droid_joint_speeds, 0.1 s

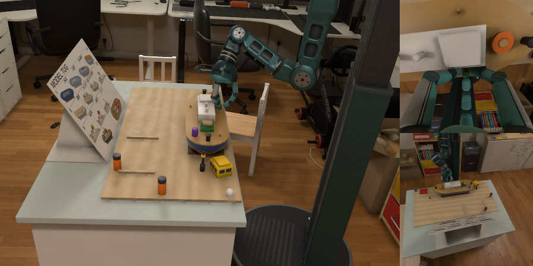R joints 5 -5 124 41 -104 119, 353 48 104, 0 1 -100, -31 -95 -1, 18, tips 0 -19 153, 15 8 152, -14 8 152. Torso joints 727. Base. Camera 105 1292 716, 21 -84 -51, -96 -28 6

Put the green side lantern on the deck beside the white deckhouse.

[-0.01, 0.01, 0.01, 0.00, -0.01, 0.02, 0.87, 0.000, 0.000, 0.000, 0.013, 0.003, 0.001, 0.000, 0.000, 0.000, 0.000, 0.000, 0.000, 0.00]
